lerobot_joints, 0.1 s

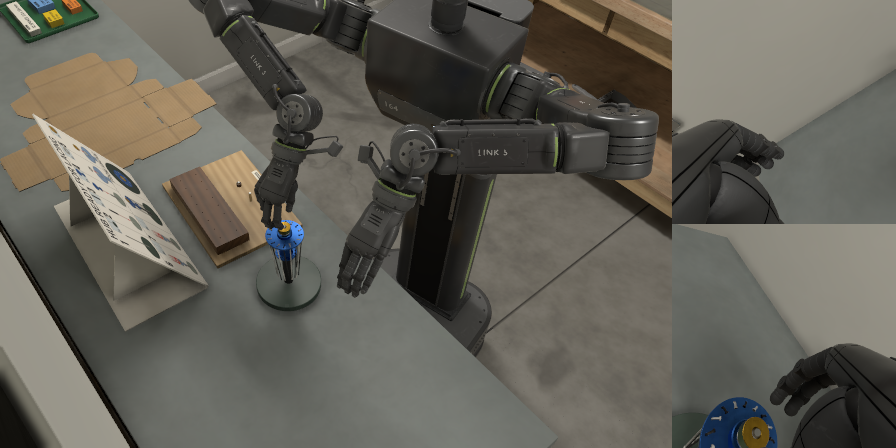R joints 127 32 -127 127 65 -57 95, 468 -78 224, 0 0 -100, 99 15 0, 33, tips 11 16 104, 21 61 105, 4 62 105, -8 33 55, -18 33 48. L joints 130 43 -116 107 86 -67 64, 546 159 346, 0 0 -100, -100 0 0, 81, tips 13 10 103, 18 -89 104, 3 -90 105, -11 -90 102, -24 -88 86. Torso joints 783. Base. Camera 1061 493 1155, -52 -39 -76, -60 80 0
{"right_j1.pos": 127.0, "right_j2.pos": 32.5, "right_j3.pos": -126.6, "right_j4.pos": 127.1, "right_j5.pos": 65.0, "right_j6.pos": -56.7, "right_j7.pos": 94.5, "right_grip.pos": 41, "right_thumb_x.pos": 11.5, "right_thumb_y.pos": 16.3, "right_thumb_z.pos": 103.7, "right_index_x.pos": 20.7, "right_index_y.pos": 60.8, "right_index_z.pos": 104.8, "right_middle_x.pos": 4.4, "right_middle_y.pos": 62.2, "right_middle_z.pos": 104.8, "right_ring_x.pos": -8.2, "right_ring_y.pos": 33.4, "right_ring_z.pos": 55.1, "right_little_x.pos": -18.4, "right_little_y.pos": 33.5, "right_little_z.pos": 48.4, "left_j1.pos": 130.5, "left_j2.pos": 42.9, "left_j3.pos": -115.6, "left_j4.pos": 106.9, "left_j5.pos": 85.5, "left_j6.pos": -67.1, "left_j7.pos": 64.3, "left_grip.pos": 100, "left_thumb_x.pos": 12.6, "left_thumb_y.pos": 10.3, "left_thumb_z.pos": 103.3, "left_index_x.pos": 17.7, "left_index_y.pos": -89.0, "left_index_z.pos": 104.3, "left_middle_x.pos": 3.3, "left_middle_y.pos": -89.5, "left_middle_z.pos": 105.2, "left_ring_x.pos": -10.5, "left_ring_y.pos": -90.1, "left_ring_z.pos": 102.1, "left_little_x.pos": -23.7, "left_little_y.pos": -87.9, "left_little_z.pos": 85.7, "t1.pos": 783.2, "forward.pos": 0.0, "left.pos": 0.0, "turn_left.pos": 0.0}

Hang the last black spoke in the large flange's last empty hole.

{"right_j1.pos": 125.4, "right_j2.pos": 32.4, "right_j3.pos": -127.1, "right_j4.pos": 127.1, "right_j5.pos": 62.7, "right_j6.pos": -56.1, "right_j7.pos": 95.0, "right_grip.pos": 40, "right_thumb_x.pos": 12.2, "right_thumb_y.pos": 17.0, "right_thumb_z.pos": 104.4, "right_index_x.pos": 19.7, "right_index_y.pos": 60.8, "right_index_z.pos": 104.8, "right_middle_x.pos": 4.4, "right_middle_y.pos": 62.2, "right_middle_z.pos": 104.7, "right_ring_x.pos": -8.3, "right_ring_y.pos": 33.2, "right_ring_z.pos": 54.8, "right_little_x.pos": -17.9, "right_little_y.pos": 33.1, "right_little_z.pos": 49.3, "left_j1.pos": 130.5, "left_j2.pos": 42.9, "left_j3.pos": -115.6, "left_j4.pos": 106.8, "left_j5.pos": 85.5, "left_j6.pos": -67.1, "left_j7.pos": 64.3, "left_grip.pos": 100, "left_thumb_x.pos": 12.6, "left_thumb_y.pos": 10.3, "left_thumb_z.pos": 103.3, "left_index_x.pos": 17.7, "left_index_y.pos": -89.0, "left_index_z.pos": 104.3, "left_middle_x.pos": 3.3, "left_middle_y.pos": -89.5, "left_middle_z.pos": 105.2, "left_ring_x.pos": -10.5, "left_ring_y.pos": -90.1, "left_ring_z.pos": 102.1, "left_little_x.pos": -23.7, "left_little_y.pos": -87.9, "left_little_z.pos": 85.7, "t1.pos": 783.1, "forward.pos": 0.0, "left.pos": 0.0, "turn_left.pos": 0.0}
